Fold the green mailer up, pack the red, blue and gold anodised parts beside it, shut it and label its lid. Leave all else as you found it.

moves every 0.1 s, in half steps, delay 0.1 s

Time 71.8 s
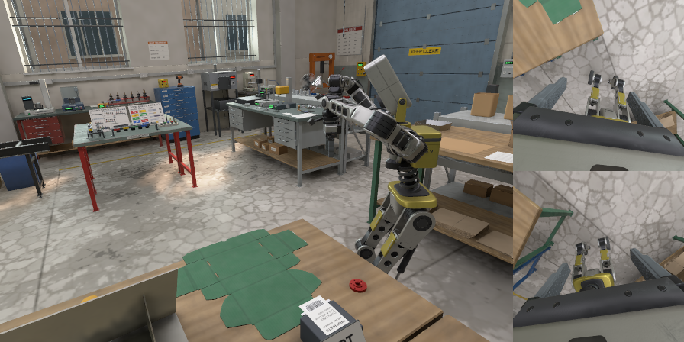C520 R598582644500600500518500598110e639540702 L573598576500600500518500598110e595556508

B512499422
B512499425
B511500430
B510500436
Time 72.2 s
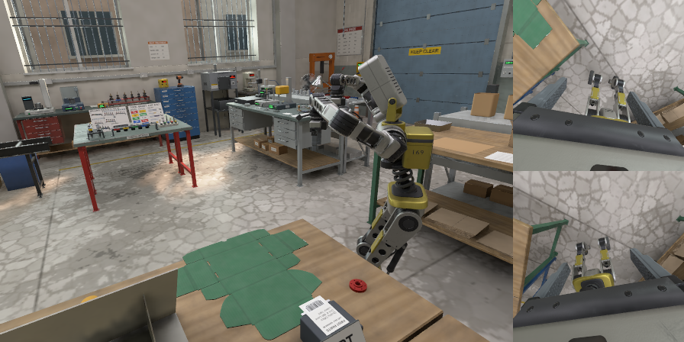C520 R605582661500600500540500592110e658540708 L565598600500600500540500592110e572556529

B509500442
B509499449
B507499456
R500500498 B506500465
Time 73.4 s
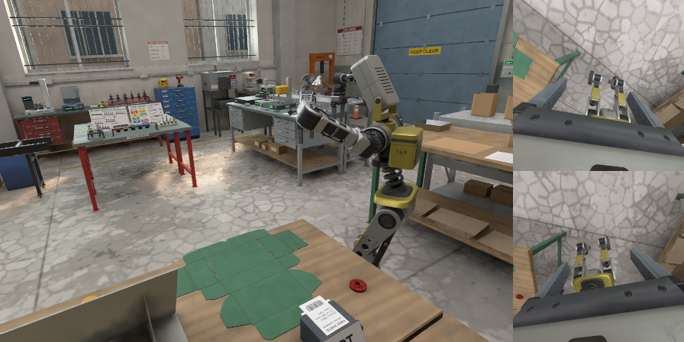C520 R610582678500600500558500581110e673540712 L558598627500600500558500581110e550556556

B552500499
B559500499
B564500500
B566500500
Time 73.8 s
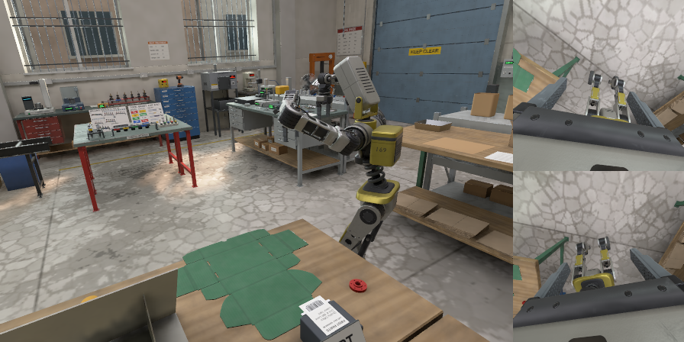C520 R591582692500600500558500581110e655540725 L539598641500600500558500581110e533556569

B567500499
B566500499
B564500500
B560500500
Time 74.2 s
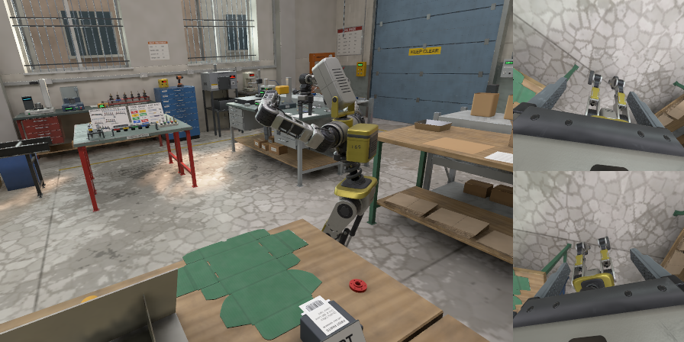C520 R567582709500600500559500581110e632540742 L515598658500600500559500581110e509556586

B554500499
B546500499
B537500500
B527500500
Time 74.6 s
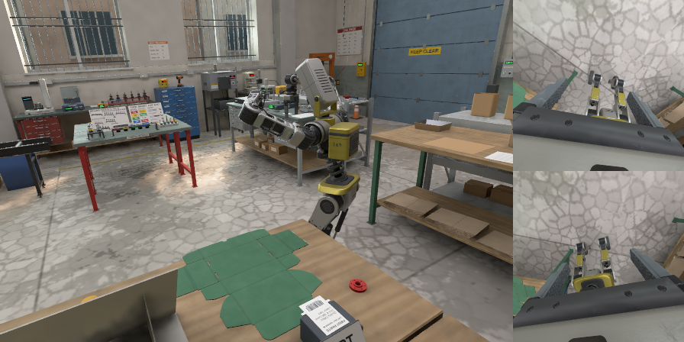C520 R548582723500600500559500581110e610540758 L495598673500600500559500581110e487556602

B516500500
hold
B503500504
B506500510
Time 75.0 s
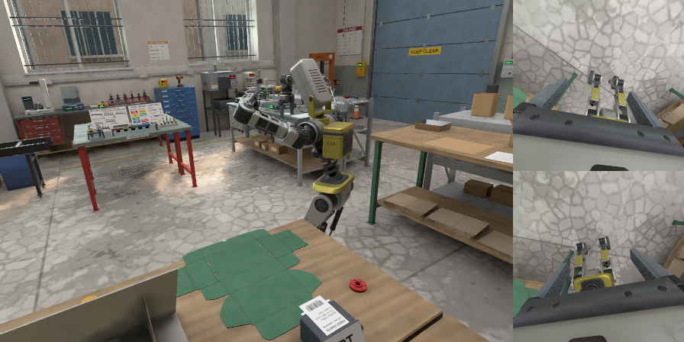C520 R544582725500600500558500581110e606540761 L492598675500600500558500581110e483556604

B511500517
B515500523
B519501529
L500500498 B523501535
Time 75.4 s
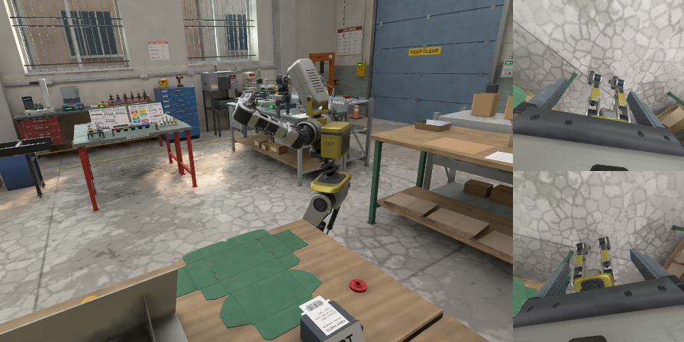C520 R535582725500600500553500585110e594540765 L486598671500600500553500585110e482556600

B527501542
B530501548
R498500500 B533502553
B537502558
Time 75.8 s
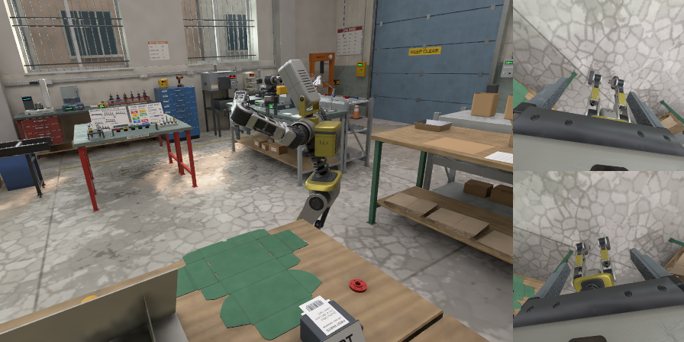C520 R517582724500600500542500591110e575540769 L476598665500600500542500591110e480556595

B540502562
B542502567
L500500498 B544503571
B547503575
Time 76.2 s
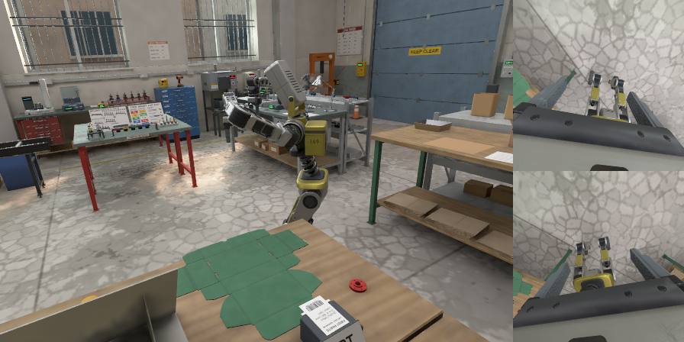C520 R490582718500600500524500597110e540540773 L460598651500600500524500597110e479556584

B549504577
B551504580
R500500498 B552504582
B553504584
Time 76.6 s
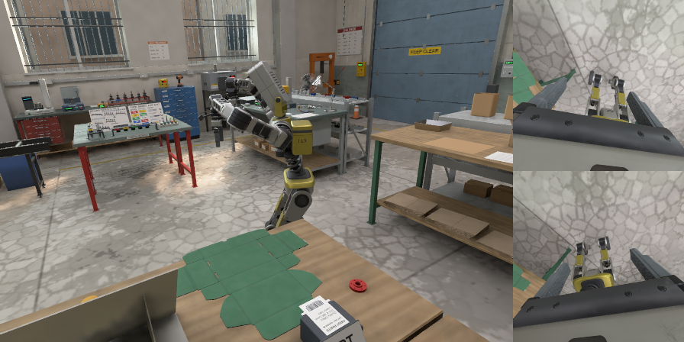C520 R455582700500600500498500600110e483540765 L444598628500600500498500600110e480556566

B553504585
B553504586
B554504586
B554504585
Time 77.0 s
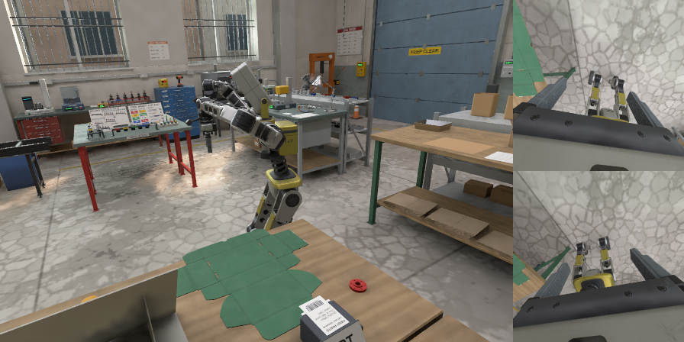C520 R431582679500600500475500597110e449540751 L436598606500600500475500597110e484556555

B553504584
B552504582
B550504580
B549504578
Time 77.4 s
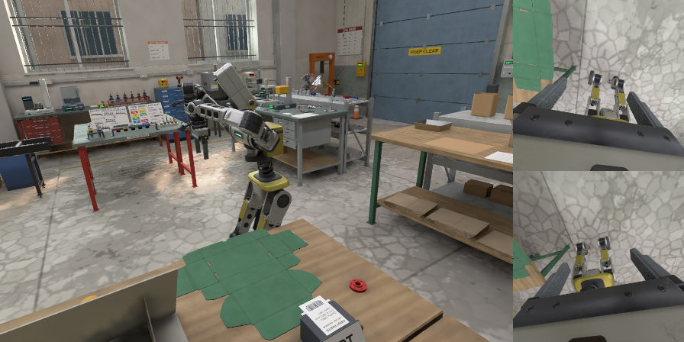C520 R409582649500600500452500588110e409540723 L433598580500600500452500588110e492556543

B547503575
B545503571
B542503567
B540502563
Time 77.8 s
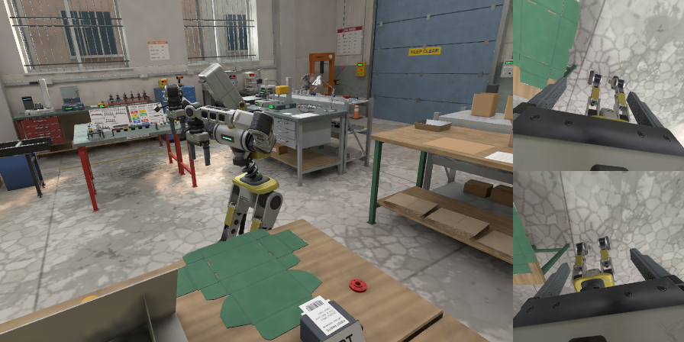C520 R397582615500600500432500573110e375540682 L436598554500600500432500573110e504556532

B537502559
B534502554
L500500502 B530501548
B526501542
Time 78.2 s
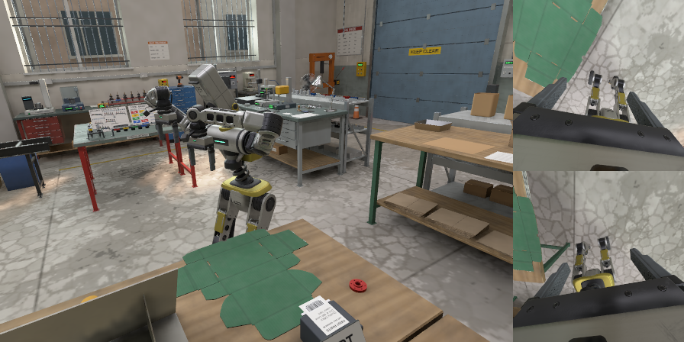C520 R393582594500600500422500563110e363540660 L441598539500600500422500563110e511556528

L499500502 B523501536
R500500502 B519501530
B515500524
B511500518
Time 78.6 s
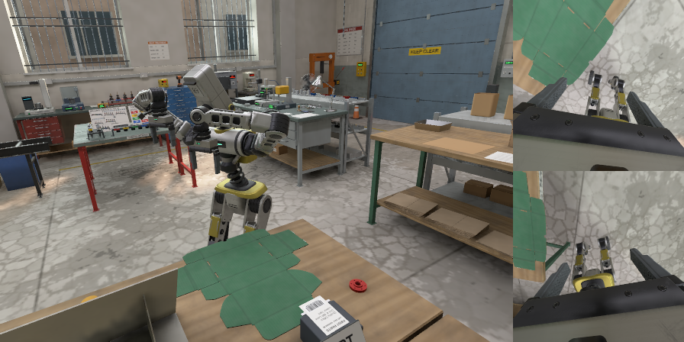C520 R393582579500600500416500554110e355540640 L446599529500600500416500554110e517556525

R499498504 L499498502 B507500511
hold
R500500502
hold
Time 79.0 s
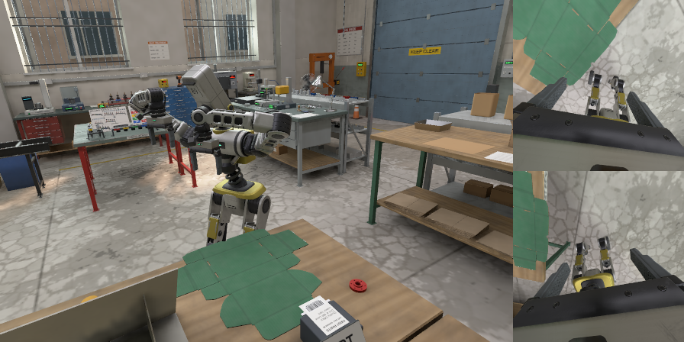C520 R393582575500600500414500552110e353540634 L447598527500600500414500552110e518556524

hold
hold
hold
B502500506
B505500517
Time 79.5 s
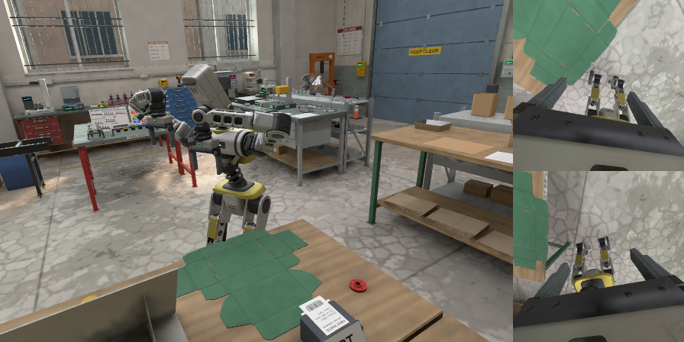C520 R393582575500600500415500552110e353540634 L447598527500600500414500552110e518556524

B509500530
B513501541
R501500498 L502500500 B517501551
B520501560
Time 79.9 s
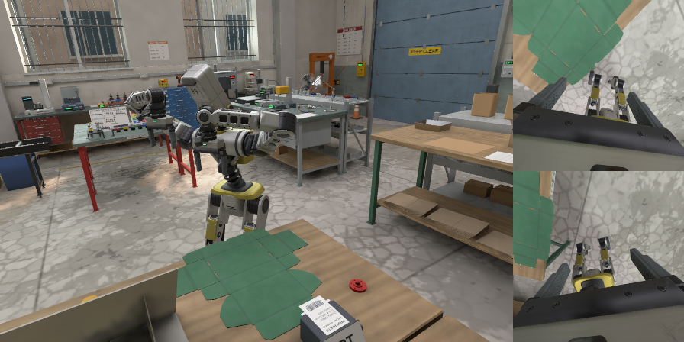C520 R396582565500600500410500543110e350540616 L455598523500600500410500543110e528556527

B522501567
B523501573
L502500500 B524502577
R502500500 B525502578
